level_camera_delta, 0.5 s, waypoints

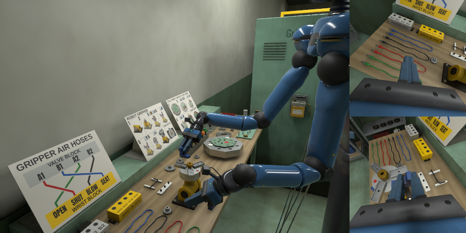R 29 518 1117, -53 56 -63, -77 -2 63, 20. L 38 543 721, -80 57 17, 21 0 98, 0. Base. Camera 1542, -1 29 96, 100 3 0

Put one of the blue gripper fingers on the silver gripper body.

R472508447500478497480 L500500500 B500500500
